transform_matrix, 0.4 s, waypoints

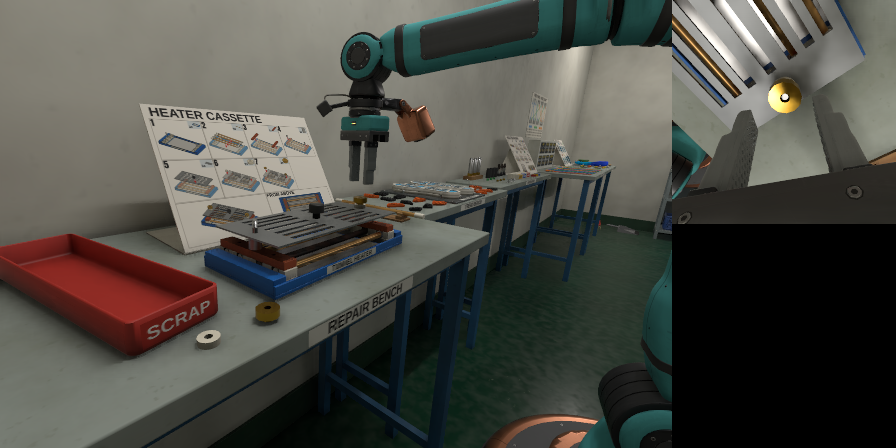R 490 342 137, 0 0 -100, 100 9 0, 44. Camera -136 673 217, 89 -39 -25, -40 -92 3
matrix: -0.087 0.996 0.002 0.490 0.996 0.087 0.002 0.342 0.002 0.002 -1.000 0.137; gripper: 0.044

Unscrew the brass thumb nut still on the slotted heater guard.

matrix: -0.087 0.996 0.004 0.490 0.996 0.087 0.001 0.341 0.001 0.004 -1.000 0.092
